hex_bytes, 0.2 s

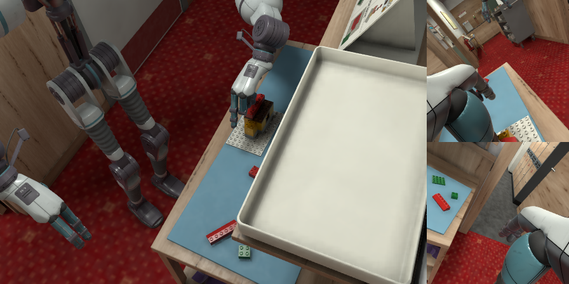R -464 847 413, 1 100 0, 79 -1 -61, 119, tips 21 -14 152, 30 130 154, 6 130 155. L -20 963 817, -10 98 -17, 47 20 86, 74, tips 21 6 153, 21 -121 155, 9 -54 93. Base. Camera 1096, -10 80 59, 99 12 0

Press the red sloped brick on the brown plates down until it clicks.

80080080080080080000080080080080080080080080080080181285E800800800615800800800800800800800800800800800800
